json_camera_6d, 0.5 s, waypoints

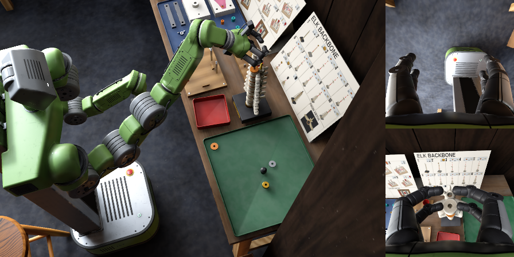R 234 -266 1261, 81 7 58, 27 84 -47, 14, tips 18 -18 129, 18 12 128, -18 21 130, -18 -21 130. L -211 -73 1736, 7 47 88, 28 84 -47, 126, tips 18 74 147, 18 -74 147, -18 -74 147, -18 74 147. Base. Camera 2196, -7 -47 -88
{"right": {"position": [0.234, -0.266, 1.261], "rotation": [0.521, -0.538, -0.663, 0.270, 0.841, -0.469], "gripper": 0.014, "thumb": [0.018, -0.018, 0.129], "index": [0.018, 0.012, 0.128], "middle": [-0.018, 0.021, 0.130], "ring": [-0.018, -0.021, 0.130]}, "left": {"position": [-0.211, -0.073, 1.736], "rotation": [0.958, -0.277, 0.072, 0.278, 0.839, -0.469], "gripper": 0.126, "thumb": [0.018, 0.074, 0.147], "index": [0.018, -0.074, 0.147], "middle": [-0.018, -0.074, 0.147], "ring": [-0.018, 0.074, 0.147]}, "base": [0.000, 0.000, 0.000]}

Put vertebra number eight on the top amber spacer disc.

{"right": {"position": [0.234, -0.261, 1.271], "rotation": [0.520, -0.542, -0.660, 0.278, 0.838, -0.469], "gripper": 0.014, "thumb": [0.018, -0.018, 0.129], "index": [0.018, 0.013, 0.128], "middle": [-0.018, 0.015, 0.128], "ring": [-0.018, -0.015, 0.127]}, "left": {"position": [-0.211, -0.073, 1.736], "rotation": [0.958, -0.277, 0.072, 0.278, 0.839, -0.468], "gripper": 0.126, "thumb": [0.018, 0.074, 0.147], "index": [0.018, -0.074, 0.147], "middle": [-0.018, -0.074, 0.147], "ring": [-0.018, 0.074, 0.147]}, "base": [0.000, 0.000, 0.000]}
